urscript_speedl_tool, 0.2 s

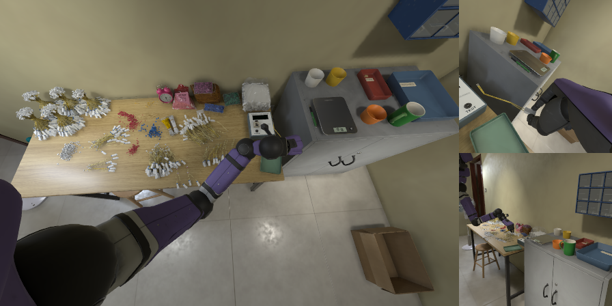R 250 621 276, 8 98 20, 95 -14 27, 0, tips 16 39 122, 16 60 122, 7 33 75, -8 29 68, -17 31 60. Base. Camera 813, 0 93 36, 100 0 0

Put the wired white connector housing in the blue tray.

speedl(in_tool([0.119, 0.111, -0.120, -0.13, 0.06, -0.21]), a=5)
rq_move(255)
set_thumb([0.000, 0.000, 0.000])
set_index([0.000, 0.000, 0.000])
set_middle([0.000, 0.000, 0.000])
set_ring([0.000, 0.000, 0.000])
set_little([0.000, 0.000, 0.000])
set_base([0.000, 0.000, 0.00])
